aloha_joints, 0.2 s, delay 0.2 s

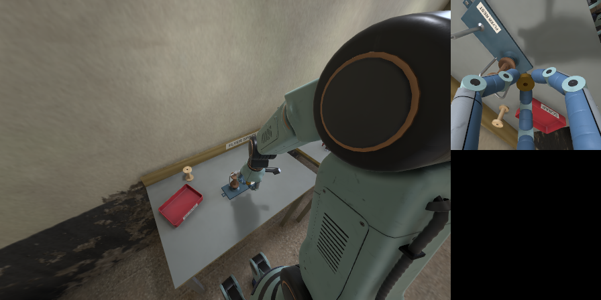R joints 21 0 135 10 25 -144, 323 -123 179, 18 -5 -98, -42 90 -13, 18, tips 0 -17 146, 14 8 146, -14 8 146. Torso joints 202. Base. Head -32 43. Camera 47 166 735, 62 -39 -68, -53 -85 0
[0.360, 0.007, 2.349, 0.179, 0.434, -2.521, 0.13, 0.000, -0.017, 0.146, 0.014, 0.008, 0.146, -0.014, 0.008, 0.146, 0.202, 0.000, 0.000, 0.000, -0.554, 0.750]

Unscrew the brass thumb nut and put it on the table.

[0.357, 0.047, 2.428, 0.145, 0.326, -2.203, 0.02, 0.000, -0.006, 0.141, -0.002, 0.000, 0.137, 0.004, 0.000, 0.136, 0.202, 0.000, 0.000, 0.000, -0.553, 0.750]
